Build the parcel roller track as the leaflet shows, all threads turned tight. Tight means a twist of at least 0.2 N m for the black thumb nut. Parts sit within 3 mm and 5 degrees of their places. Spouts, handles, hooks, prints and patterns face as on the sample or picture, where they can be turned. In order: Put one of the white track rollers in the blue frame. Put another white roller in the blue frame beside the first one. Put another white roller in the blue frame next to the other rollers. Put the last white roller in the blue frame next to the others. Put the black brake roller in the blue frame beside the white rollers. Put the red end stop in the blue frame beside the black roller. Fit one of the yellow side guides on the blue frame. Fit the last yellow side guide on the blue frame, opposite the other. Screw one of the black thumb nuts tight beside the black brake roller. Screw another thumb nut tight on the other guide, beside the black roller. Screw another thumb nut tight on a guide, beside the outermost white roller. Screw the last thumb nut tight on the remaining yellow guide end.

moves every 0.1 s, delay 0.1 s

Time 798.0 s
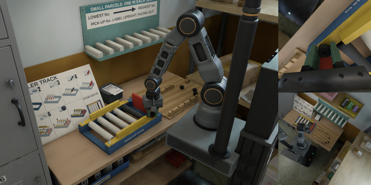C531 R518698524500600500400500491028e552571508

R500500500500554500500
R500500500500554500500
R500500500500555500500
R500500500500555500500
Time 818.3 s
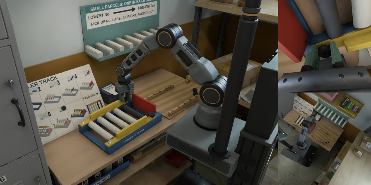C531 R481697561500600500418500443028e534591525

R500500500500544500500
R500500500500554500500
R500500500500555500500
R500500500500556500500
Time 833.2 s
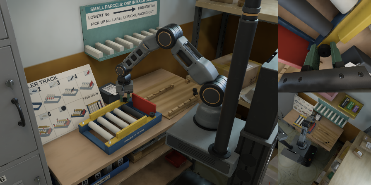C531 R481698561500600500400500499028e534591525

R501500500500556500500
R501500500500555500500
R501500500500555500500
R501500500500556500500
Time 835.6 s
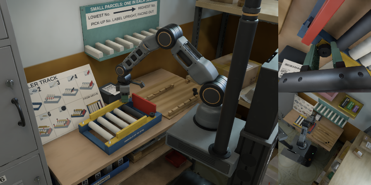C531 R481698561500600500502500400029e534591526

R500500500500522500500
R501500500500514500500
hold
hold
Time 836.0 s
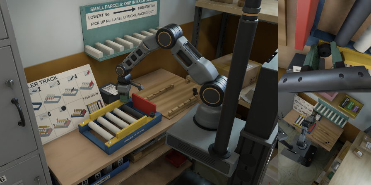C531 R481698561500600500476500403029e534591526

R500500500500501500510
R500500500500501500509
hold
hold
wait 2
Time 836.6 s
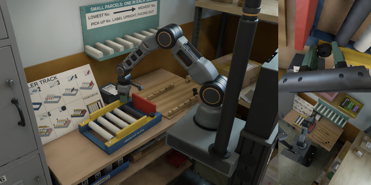C531 R481698561500600500476500403038e534591526

hold
hold
R500492500
R501482500
R507471502500496500500
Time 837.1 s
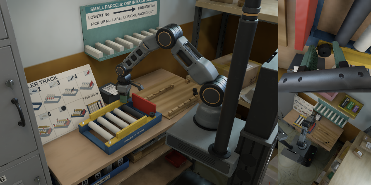C531 R481697561500600500475500403038e534591525

R516466505500491500503
R531472511500483500500
R544483515500476500500
R552493518500472500500
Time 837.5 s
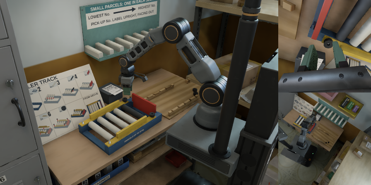C531 R488685563500600501488501401038e542583523

R553498518500471500500
R553500518500471499500
R553500518500471499500
R553500518500470500500
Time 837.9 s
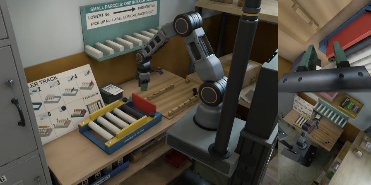C531 R509683570499600500528501404041e554576524

R553500518500470500500
R553500518501471499500
R553500518501471499500
R553500518500471499500
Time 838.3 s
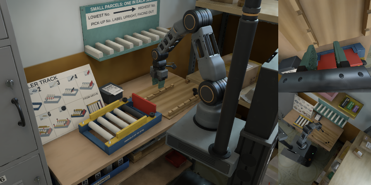C531 R532683578499600501565501424041e564573526

R553501519500470499500
R553501519500470499500
R553500519500471500500
R553499519500471500500
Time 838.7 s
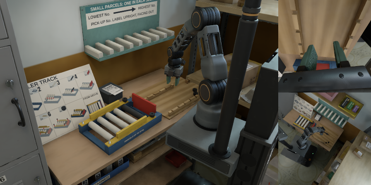C531 R554683585500600500591500458041e572572528

R552500518501471499500
R549502517501472499500
R545505516500475499500
R539509515500478499500
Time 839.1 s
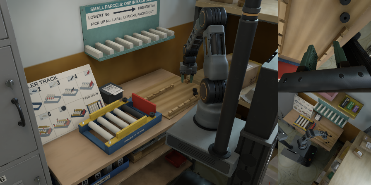C531 R576683592500600501600500498041e581573531

R532514512500482499500
R522521508500488500500
R514527506500492500500
R507530503
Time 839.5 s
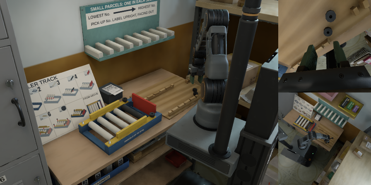C531 R589689596500600500597500523041e586577538

R502530501
R500523500
R500515500
R500507500
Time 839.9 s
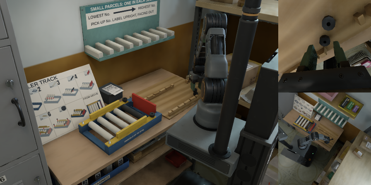C531 R591700597500600500596500527041e587583545

hold
hold
hold
R500506500
R500512500500499500500
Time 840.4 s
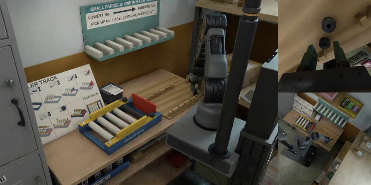C531 R591702597500600500596500527041e587584546

R500516500
R500515500500500500493
R500511499
R500507500
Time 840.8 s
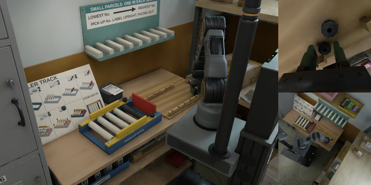C531 R591708597500600500596500527041e588588550

hold
hold
R500499500500500500493
hold
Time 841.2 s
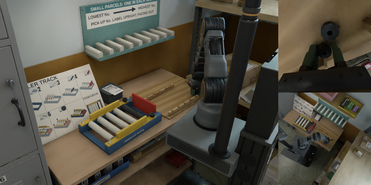C531 R591710597500600500596500527034e588589551

R500500500500500500493
hold
R500500500500500500493
hold
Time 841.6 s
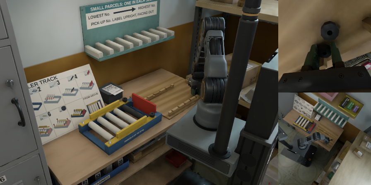C531 R591710597500600500596500527028e588589551

hold
R500492500
R500482500
R500468500
R499458499500499500500
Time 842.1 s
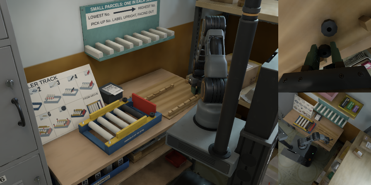C531 R591705597500600500596500527028e588586549

R496451496500496500500
R491451491500491500500
R479464479500479500500
R468479467500467500500
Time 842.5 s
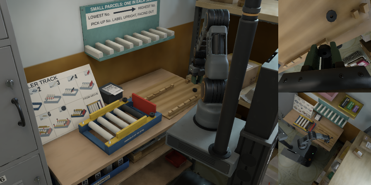C531 R589685595500600501593499536028e586576536

R461492461500461500500
R460498460499459500500
R460501459499458500500
R460501458500458500500
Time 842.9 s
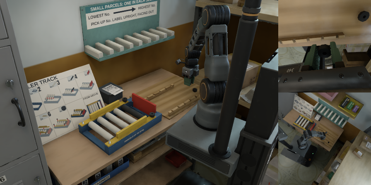C531 R573682579501600501560499580028e581569523

R460501458500459500500
R460501459499459500500
R460501459499458501500
R460501459499458501500
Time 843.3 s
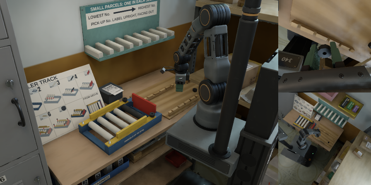C531 R556682562501600501505499600028e576566513

R460501459500458501500
R459501459500458500500
R459500459499458500500
R460500459499458500500
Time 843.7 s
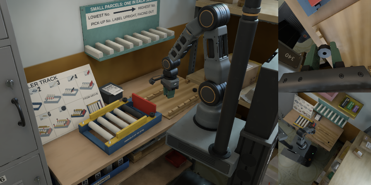C531 R539682545501600501447499585028e574565506

R460501459499459501500
R459501459499458501500
R459501459499458500500
R459500459499458500500
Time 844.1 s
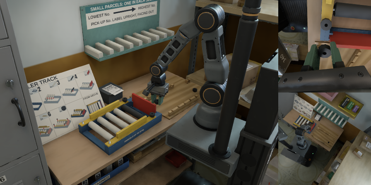C531 R522682528500600501409500541028e569565502

R459500459499458501500
R459501459499458501500
R459501459500459500500
R459501458500459500500
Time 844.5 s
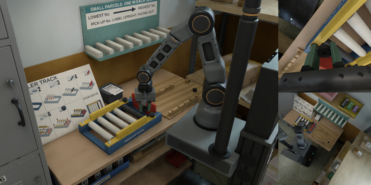C531 R505682512500600501402500482028e561567499

R459501458499458500500
R459501459499458500500
R458501459499458501500
R459501459499459501500
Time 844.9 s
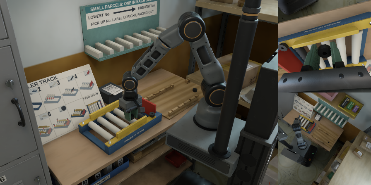C531 R489682495500600501429501430028e550571494

R463502462500462500500
R467504467500467500500
R471509472499471501500
R476513476499475501500
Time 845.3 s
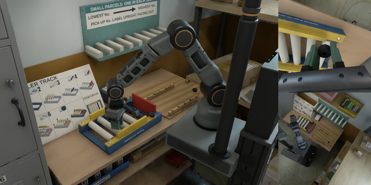C531 R474683480500600501473501404028e540577487

R482520482500481500500
R487524487500488500500
R493521493500494500500
R497514498
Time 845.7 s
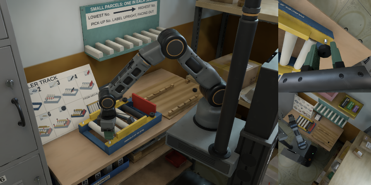C531 R467691473500600501497501400028e531585483

R500507500
hold
hold
hold
R500503501500499500500
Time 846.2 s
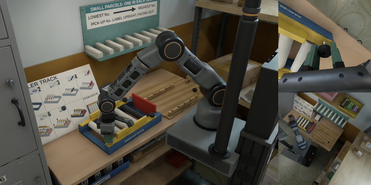C531 R467694473500600501497501400028e529587483

R500505501
R500506500
R500506500
R500506500
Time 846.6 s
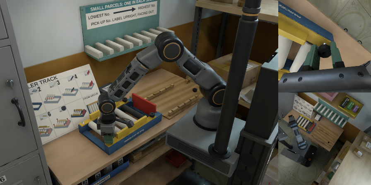C531 R467695473500600501498501400028e528588483

R500506500
R500504500
hold
hold
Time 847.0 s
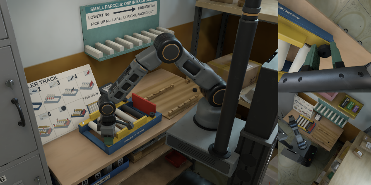C531 R467697473500600501498501400028e527589482

R500502500500522500500
R500502500500545500500
R500502500500557500500
R500502500500558501500
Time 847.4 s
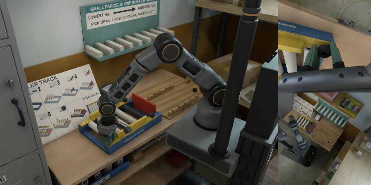C531 R467697473500600501459500409028e527589482

R500502500500558501500
R500502500500557500500
R500502500500557500500
R500502500500558500500
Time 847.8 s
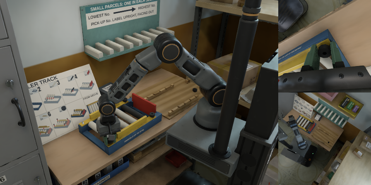C531 R467697473500600500405500468028e527589482

R500502500500558500500
R500502500500558500500
R500501500500558500500
R500501500500558500500
